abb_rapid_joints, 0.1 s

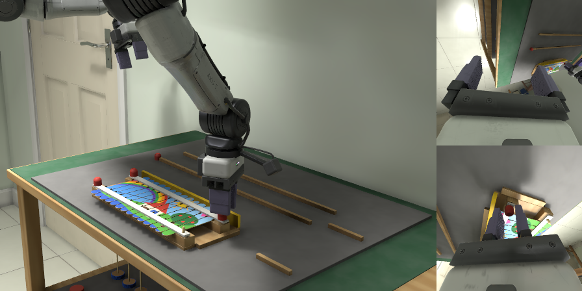R joints -21 53 -36 94 33 -47 78, 171 -414 67, 0 0 -100, -70 -72 0, 24. L joints -33 24 14 123 50 -85 15, 223 329 236, 10 -38 -92, 22 -89 40, 94. Torso joints 657. Base. Camera -268 -1322 492, 41 87 -29, 91 -42 1
T_ROB_R: MoveAbsJ [-20.8,53.2,-35.8,94.4,33.1,-47.2,78.1], vmax, fine, tool0;
T_ROB_R: g_MoveTo 24.0;
T_ROB_L: MoveAbsJ [-33.5,24.1,13.7,122.5,49.9,-84.6,15.4], vmax, fine, tool0;
T_ROB_L: g_MoveTo 94.0;
Set_torso [657.2];
Set_base [0.0,0.0,0.0];

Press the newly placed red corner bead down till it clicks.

T_ROB_R: MoveAbsJ [-20.0,52.0,-36.3,92.1,33.2,-46.3,77.0], vmax, fine, tool0;
